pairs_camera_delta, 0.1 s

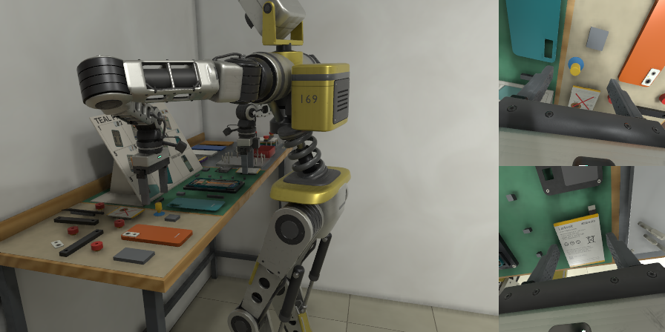R -5 7 1440, 3 96 26, 24 -26 93, 75. L -259 77 1053, 3 97 26, -29 26 -92, 87. Base. Camera 410, -3 -96 -27

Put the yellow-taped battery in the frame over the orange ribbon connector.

R: position x=+0 y=+0 z=+0 grip=-16 | L: position x=+0 y=+0 z=+0 | base forward=+0 left=+0 turn_left=+0.0
